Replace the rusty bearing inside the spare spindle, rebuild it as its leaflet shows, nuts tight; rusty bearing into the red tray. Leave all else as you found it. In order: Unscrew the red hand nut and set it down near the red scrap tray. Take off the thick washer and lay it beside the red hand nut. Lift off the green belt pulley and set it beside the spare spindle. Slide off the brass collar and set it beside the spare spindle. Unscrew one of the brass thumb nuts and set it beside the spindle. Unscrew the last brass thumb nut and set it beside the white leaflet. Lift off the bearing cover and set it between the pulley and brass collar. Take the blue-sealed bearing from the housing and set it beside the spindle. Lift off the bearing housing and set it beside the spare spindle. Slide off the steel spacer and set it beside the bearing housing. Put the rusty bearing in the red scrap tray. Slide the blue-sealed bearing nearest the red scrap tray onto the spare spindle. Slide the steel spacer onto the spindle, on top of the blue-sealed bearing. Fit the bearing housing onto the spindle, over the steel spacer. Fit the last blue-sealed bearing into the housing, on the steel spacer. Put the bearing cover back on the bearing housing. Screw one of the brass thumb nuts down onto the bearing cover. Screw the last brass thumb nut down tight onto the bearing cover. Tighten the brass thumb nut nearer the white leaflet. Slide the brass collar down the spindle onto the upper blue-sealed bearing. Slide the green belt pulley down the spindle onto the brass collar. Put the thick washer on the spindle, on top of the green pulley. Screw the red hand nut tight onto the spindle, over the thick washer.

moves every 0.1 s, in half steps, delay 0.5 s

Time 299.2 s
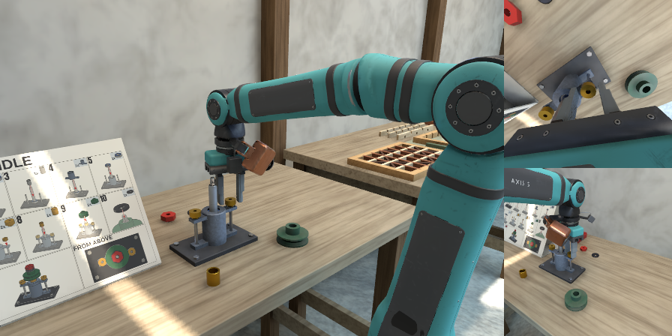C518 R486599483500600499591501541037

R500500500501596498500
R500500500500630500500
R501500498502646501500
R500500498502652500500
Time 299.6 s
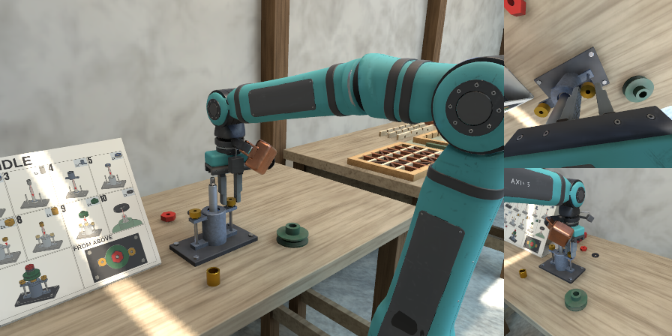C518 R486600483500600499589500546026

R500500498500654500500
R500500500500654500500
R500502500500654500500
R502502499500654500500
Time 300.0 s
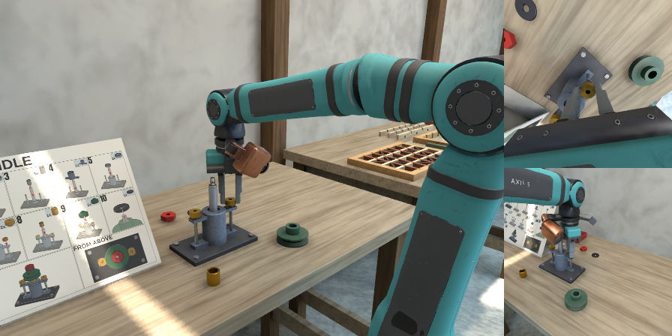C518 R486600483500600499600500502026

R501502498500654500500
R501502498500654500500
R501502498500654500500
R500504498500654500500
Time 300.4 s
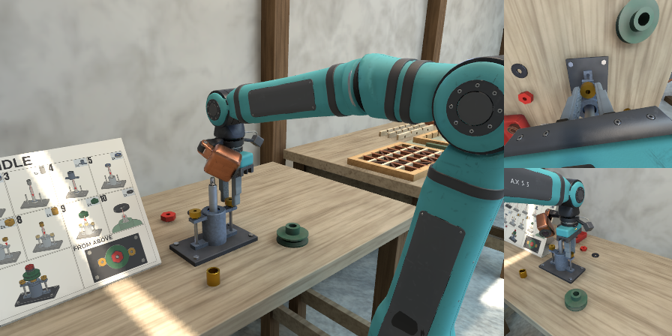C518 R486600483500600500571500429026

R500504498500654500500
R499504498500654500500
R502504499500654500500
R501504499500654500500
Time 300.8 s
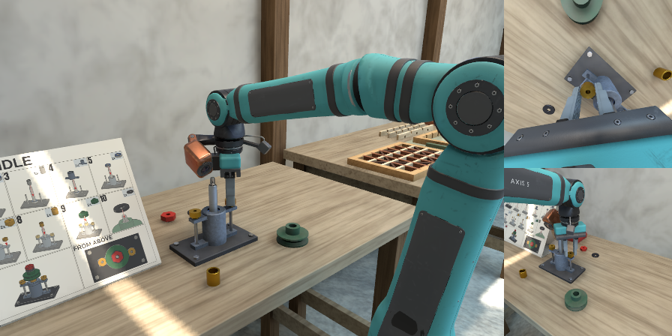C518 R486600483500600500498500400026

R501504498500654500500
R501504498500654500500
R500504498500654500500
R500504498500654500500
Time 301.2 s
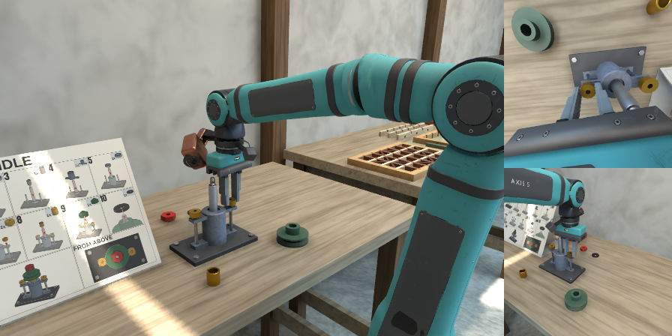C518 R486600483500600500427500432026

R500504498500654500500
R499504498500654500500
R501504497500654500500
R501504499500648500500
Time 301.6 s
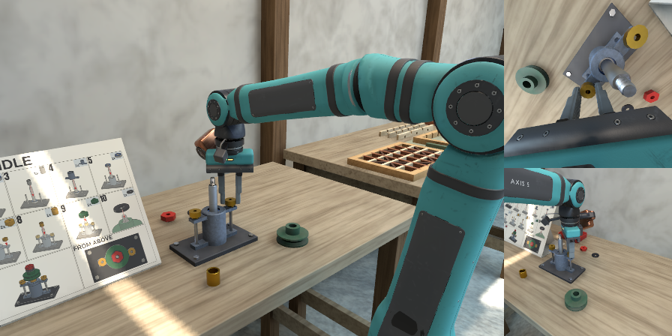C518 R486600483500600500400500505026

R501504498498610499500
R501504498498568499500
hold
hold
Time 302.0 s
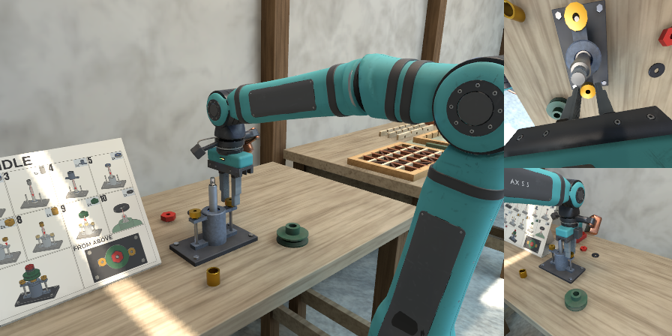C518 R486600483500600500434500575026

hold
hold
R500502498500500500510
hold
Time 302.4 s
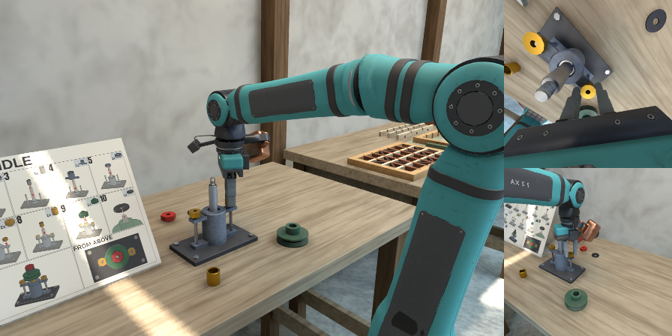C518 R486600483500600500484500599027

hold
hold
hold
hold
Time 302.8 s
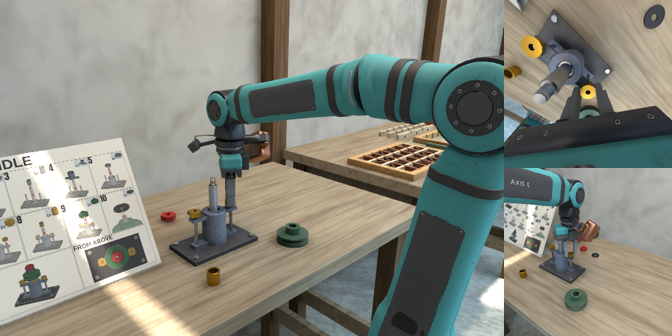C518 R486600483500600500487500599027

R502476500
R502446500
R502404500
R500374498500494500500
R497360496500464498500
R493364491500426498500
R486382486500386500500
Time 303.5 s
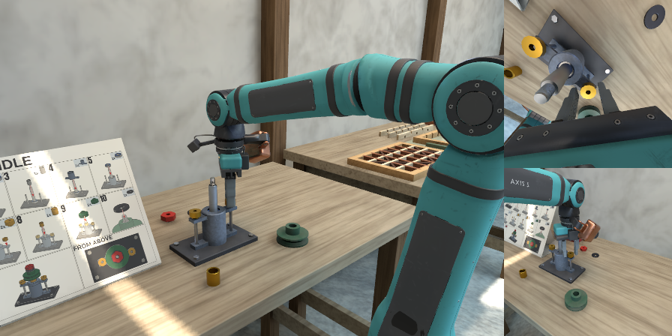C518 R486599483500600500487500599037

R479404478500360500500
R471426472500346500500
R465444466500340500500
R460462464500340500500
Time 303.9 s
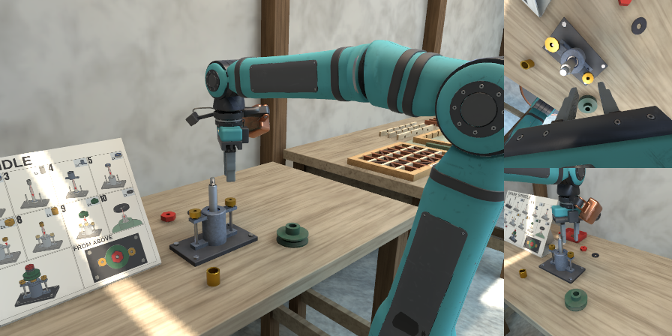C518 R486581483500600500479500598037

R457474461498340501500
R456490458498340501500
R454502456498340500500
R457518457500338502500
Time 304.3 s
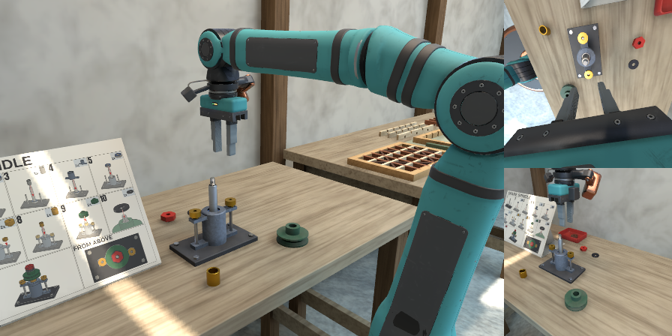C518 R482566480500600500421500561037

R458532459499338502500
R463548464499338502500
R468562470499342502500
R476584475498354501500
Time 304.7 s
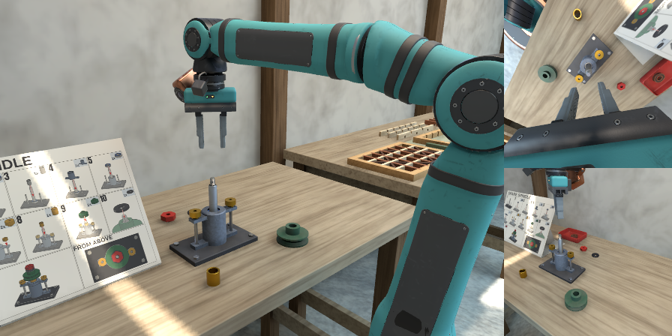C518 R476562475501600500402501482037

R482602482498372501500
R491614488498410500500
R496616494
R500608498
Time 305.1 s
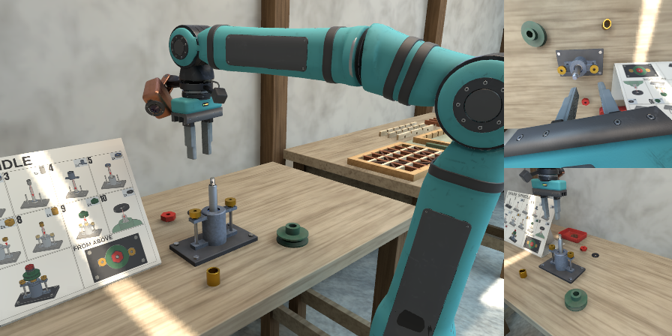C518 R469567469500600501448501415037

R502596498
R502578498
R502562498
R500540498
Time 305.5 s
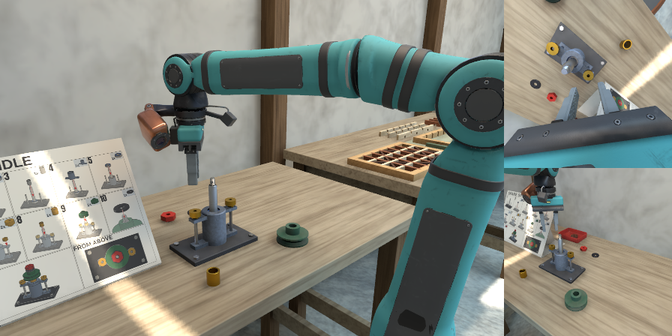C518 R467582466500600500509500400037

hold
hold
R502502498502500500463
hold
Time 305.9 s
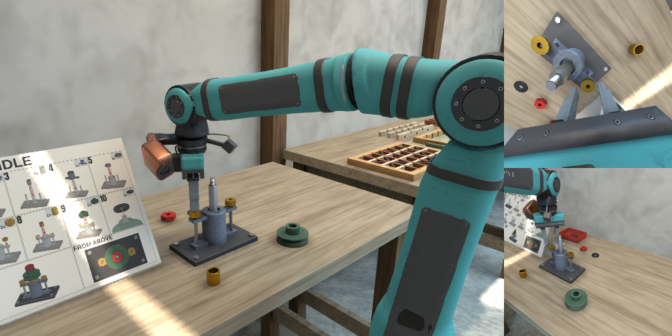C518 R466596466500600500515500401037

hold
R502500498500500500500
hold
hold
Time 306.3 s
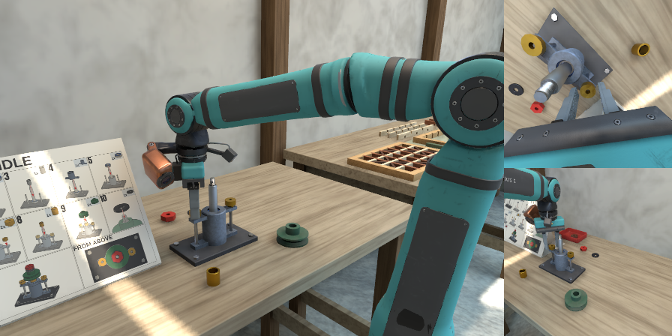C518 R466600466500600500514500401037

R502502500500546500500
R500504500500592500500
R500504500500634500500
R500504500500652500500
R502504500500658500500
R502504499500660500500
R502504499500630500500
